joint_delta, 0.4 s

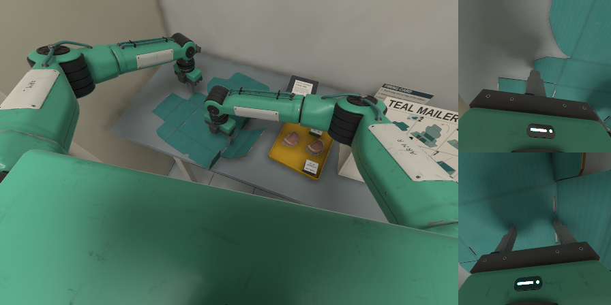R joints 68 -2 -100 74 70 -76 105, 518 135 15, 1 -1 -100, -40 -92 0, 80. L joints 72 36 -94 64 81 -71 7, 712 317 40, 1 3 -100, -40 -92 -3, 0. Torso joints 716. Base. Camera 119 16 686, 44 9 -89, 21 -98 0

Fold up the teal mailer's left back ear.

R495498498492497504497501 L483497506457504515464500 B500500500
